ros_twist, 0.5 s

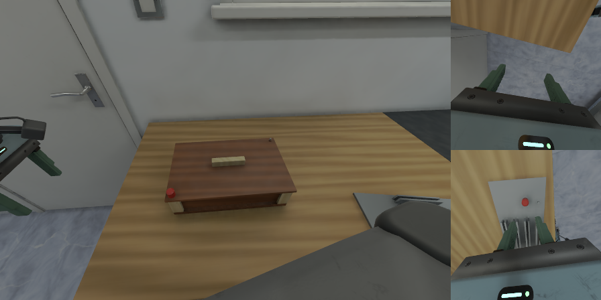R 136 -715 110, -1 0 -100, -97 23 1, 39. L 475 284 191, -1 0 -100, -97 23 1, 81. Base. Head -18 45. Camera 186 -25 484, 67 -22 -71, -31 -95 0

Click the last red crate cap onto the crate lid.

right_twist: {linear: {x: -0.026, y: -0.036, z: -0.058}, angular: {x: 0.00, y: 0.00, z: 0.00}}
right_gripper: {position: 0.039}
left_twist: {linear: {x: 0.000, y: 0.000, z: 0.000}, angular: {x: 0.00, y: 0.00, z: 0.00}}
left_gripper: {position: 0.081}
cmd_vel: {linear: {x: 0.000, y: 0.000}, angular: {z: 0.000}}
head: {pan: 0.00, tilt: 0.00}
